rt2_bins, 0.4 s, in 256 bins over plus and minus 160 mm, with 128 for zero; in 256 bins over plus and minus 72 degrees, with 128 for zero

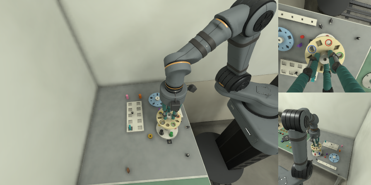R 484 3 153, 0 -1 -100, -83 56 -1, 28. Base. Camera 597 338 711, 3 -67 -74, -100 5 -9

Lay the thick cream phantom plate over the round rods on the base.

0 128 128 120 128 127 129 219 128 128 128
